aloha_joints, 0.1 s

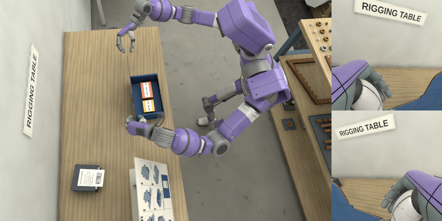R joints 85 42 -29 81 80 -69 35, 644 -190 1082, 0 71 -70, 100 0 0, 21, tips 15 29 124, 21 65 125, 4 65 126, -13 65 121. L joints 82 33 -16 79 70 -78 31, 648 186 1080, -2 -71 -71, -100 1 1, 21, tips 15 -29 124, 21 -65 126, 4 -65 125, -13 -65 121. Torso joints 423. Base. Camera 645 591 2108, -12 -38 -92, -98 17 6
[1.427, 0.573, -0.284, 1.381, 1.218, -1.368, 0.547, 0.22, 0.015, -0.029, 0.124, 0.021, -0.065, 0.126, 0.004, -0.065, 0.125, -0.013, -0.065, 0.121, 1.475, 0.735, -0.508, 1.418, 1.393, -1.197, 0.614, 0.22, 0.015, 0.029, 0.124, 0.021, 0.065, 0.125, 0.004, 0.065, 0.126, -0.013, 0.065, 0.121, 0.423, 0.000, 0.000, 0.000]

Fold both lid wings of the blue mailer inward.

[1.430, 0.571, -0.285, 1.374, 1.211, -1.363, 0.544, 0.22, 0.015, -0.029, 0.124, 0.021, -0.065, 0.126, 0.004, -0.065, 0.125, -0.013, -0.066, 0.121, 1.486, 0.722, -0.518, 1.405, 1.373, -1.194, 0.615, 0.22, 0.015, 0.028, 0.124, 0.021, 0.065, 0.125, 0.004, 0.065, 0.126, -0.013, 0.065, 0.122, 0.423, 0.000, 0.000, 0.000]
